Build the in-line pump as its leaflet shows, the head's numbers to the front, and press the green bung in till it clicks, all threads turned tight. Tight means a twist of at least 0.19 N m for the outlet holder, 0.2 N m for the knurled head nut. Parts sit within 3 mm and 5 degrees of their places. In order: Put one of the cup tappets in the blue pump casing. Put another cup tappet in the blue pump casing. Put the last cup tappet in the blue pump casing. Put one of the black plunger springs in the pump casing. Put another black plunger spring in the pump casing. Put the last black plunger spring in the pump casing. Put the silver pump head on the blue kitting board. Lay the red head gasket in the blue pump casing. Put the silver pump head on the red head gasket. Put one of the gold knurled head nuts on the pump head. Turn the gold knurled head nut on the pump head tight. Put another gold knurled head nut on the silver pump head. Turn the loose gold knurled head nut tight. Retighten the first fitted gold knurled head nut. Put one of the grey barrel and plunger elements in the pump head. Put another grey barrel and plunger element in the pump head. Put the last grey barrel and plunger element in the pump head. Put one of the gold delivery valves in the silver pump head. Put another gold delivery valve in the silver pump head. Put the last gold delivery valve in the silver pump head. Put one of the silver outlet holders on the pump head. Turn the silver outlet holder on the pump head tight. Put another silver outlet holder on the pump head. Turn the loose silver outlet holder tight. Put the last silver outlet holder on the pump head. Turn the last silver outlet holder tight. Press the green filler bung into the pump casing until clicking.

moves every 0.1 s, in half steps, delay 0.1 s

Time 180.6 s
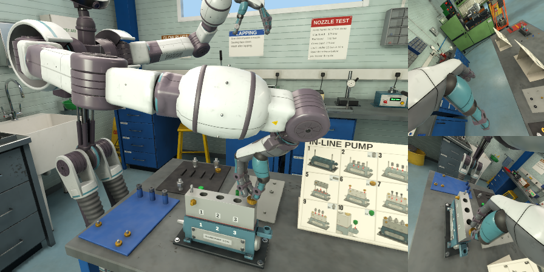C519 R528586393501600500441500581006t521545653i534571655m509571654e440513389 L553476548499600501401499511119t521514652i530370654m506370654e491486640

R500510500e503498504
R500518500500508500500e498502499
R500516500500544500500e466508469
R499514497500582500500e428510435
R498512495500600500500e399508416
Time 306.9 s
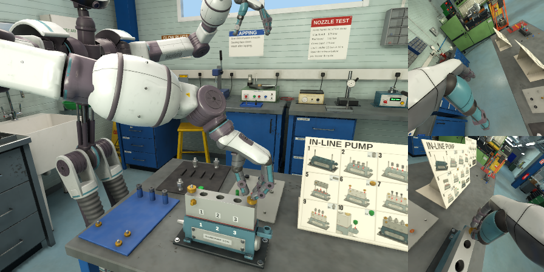C519 R527586394500600500594500465006t521545653i533571655m509572655e399498360 L553478548500600501401500511119t521514652i530370654m506370654e491486640

hold
hold
R496490504t500497500i500503500m500503500
R488476510500496500500t500494500i500506500m500506500
R472476524500484500500t500491500i500509500m500509500e473482491
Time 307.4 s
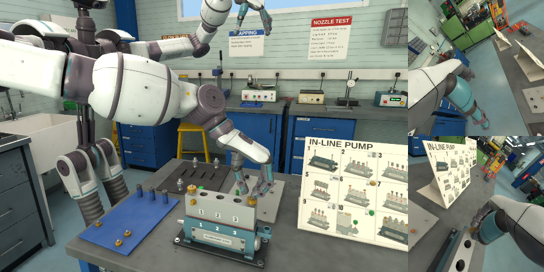C519 R526583395500600500594500466012t521542653i533574655m509574654e398497360 L553478548500600501401499511119t521514652i530370654m506370654e491486640

R453490539500472500500t500489500i500511500m500510500e462486487
R444500548500466500500t500489500i500511500m500511500e455494486
R441506551502464501500t500491500i500508500e457498487
R442512554501462503500e461498489
R443516552501462503500e462502490
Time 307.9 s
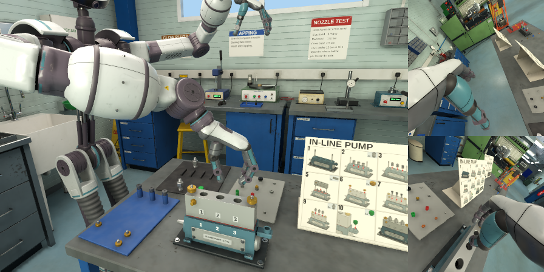C519 R513582406501600499600499492039t521528653i533588655m509588654e389494357 L553478548500600500401499511119t521514652i530370654m506370654e491486640

R444516553502462501500e466500492
R440518553504462502500
R440520553504462502500
R443520552502462501500
R443522552501462503500e484498496
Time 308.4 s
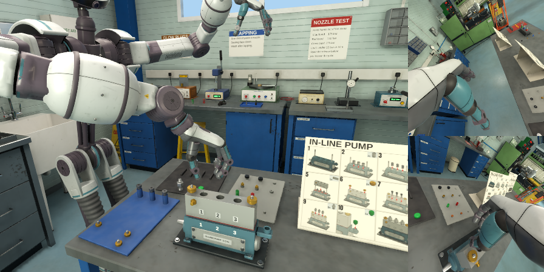C519 R496586421501600499595499530041t521527653i533588655m509588654e379495354 L553478548499600500401499511119t521514652i530370654m506370654e491486640

R444524550501462503500e487496498
R445524551502462501500e489498499
R444524553502462501500
R443528552501462503500
R444528550501462503500
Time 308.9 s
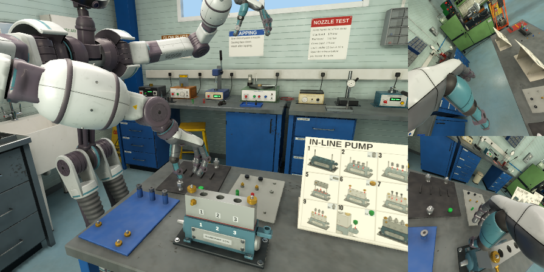C519 R482592433501600499581500559041t521527653i533588655m509588654e376495354 L553478548499600501401499511119t521514652i530370654m506370654e491486640

R444530548501462503500
R446532549501462503500e511506501
R446536549502462501500e517508502
R449538548502462501500
R450544546501462503500
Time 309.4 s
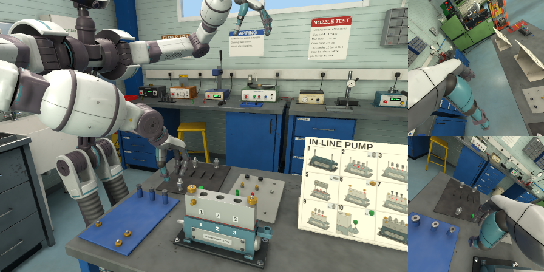C519 R466601447501600500553500585041t521527653i533588655m509588654e378498354 L553478548499600501401499511119t521514652i530370654m506370654e491487640

R455544540501466503500
R468548529501476503500
R483544516
R493526505500496500500
R497508501
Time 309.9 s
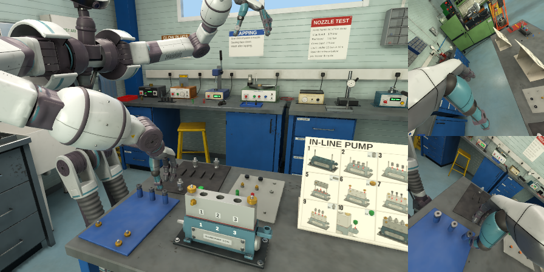C519 R458611453500600500536500593041t521527653i533588655m509588654e383504355 L553478548499600501401499511119t521514652i530370654m506370654e491487640

hold
hold
hold
R500502500
R500500500e502494501
R498496499e500492500
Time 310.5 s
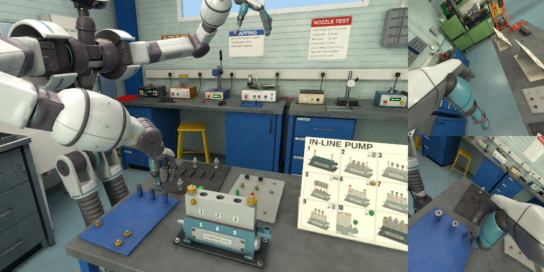C519 R458612453500600500536500593041t521527653i533588655m509588654e383504355 L553478548499600501401499511119t521514652i530370654m506370654e491487640

hold
hold
hold
hold
R501518498t500503500i500498500m500498500
